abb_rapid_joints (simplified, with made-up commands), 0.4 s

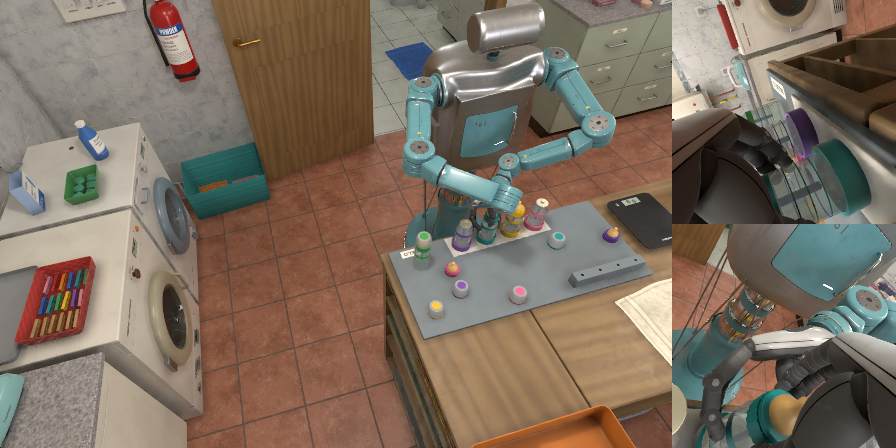R joints 93 29 -91 72 124 -95 -103, 464 -145 989, 0 1 -100, -84 54 1, 49, tips 15 15 124, 21 80 126, 4 78 125. L joints 86 5 -115 104 -6 -50 28, 459 -145 934, 87 -15 -47, 18 98 0, 45, tips 14 -16 124, 22 -76 125, 4 -77 126. Torso joints 321. Base. Camera 1231 -758 2063, -64 9 -76, 24 97 -9
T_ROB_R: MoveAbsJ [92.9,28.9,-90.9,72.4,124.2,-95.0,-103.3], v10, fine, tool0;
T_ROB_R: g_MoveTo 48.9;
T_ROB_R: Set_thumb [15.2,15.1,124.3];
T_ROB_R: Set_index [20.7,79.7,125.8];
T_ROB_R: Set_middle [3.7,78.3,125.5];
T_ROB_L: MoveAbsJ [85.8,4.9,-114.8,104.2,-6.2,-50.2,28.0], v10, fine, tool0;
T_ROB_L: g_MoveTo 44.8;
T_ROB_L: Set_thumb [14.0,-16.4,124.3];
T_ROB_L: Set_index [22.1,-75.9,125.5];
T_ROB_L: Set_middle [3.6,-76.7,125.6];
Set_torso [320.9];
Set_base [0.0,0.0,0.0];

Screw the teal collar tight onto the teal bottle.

T_ROB_R: MoveAbsJ [93.2,25.0,-91.1,68.8,122.0,-101.3,-111.4], v40, fine, tool0;
T_ROB_R: g_MoveTo 41.7;
T_ROB_R: Set_thumb [15.3,14.7,124.3];
T_ROB_R: Set_index [20.7,71.0,125.8];
T_ROB_R: Set_middle [3.7,70.5,125.4];
T_ROB_L: MoveAbsJ [85.9,4.9,-114.9,104.2,-6.2,-50.1,28.0], v10, fine, tool0;
T_ROB_L: g_MoveTo 30.0;
T_ROB_L: Set_thumb [15.5,-37.6,120.3];
T_ROB_L: Set_index [21.6,-62.5,123.2];
T_ROB_L: Set_middle [3.8,-68.6,124.1];
Set_base [0.1,0.2,0.0];
